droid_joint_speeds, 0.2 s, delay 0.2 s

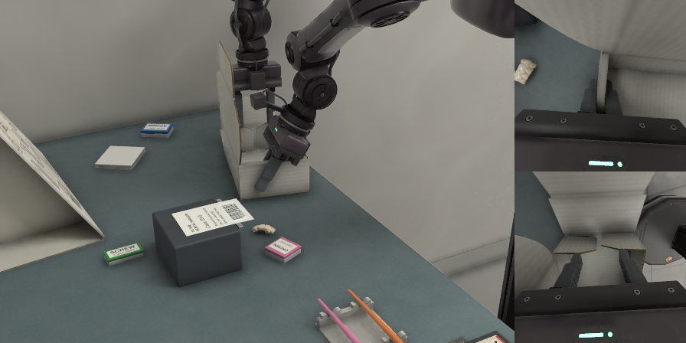R joints 83 45 -105 90 -67 -2 39, 490 -220 78, 0 8 -100, -100 -9 0, 55. L joints 81 2 -120 82 -56 -36 -7, 509 -18 33, 51 4 -86, 6 -100 -2, 9. Torso joints 795. Base. Camera 649 1084 614, -11 -89 -45, -99 14 -3

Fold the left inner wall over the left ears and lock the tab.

[0.00, -0.03, 0.00, -0.04, 0.00, 0.02, -0.01, 0.49, -0.09, -0.05, -0.08, -0.14, 0.13, -0.03, -0.08, 0.93, -0.002, 0.000, 0.000, 0.00]
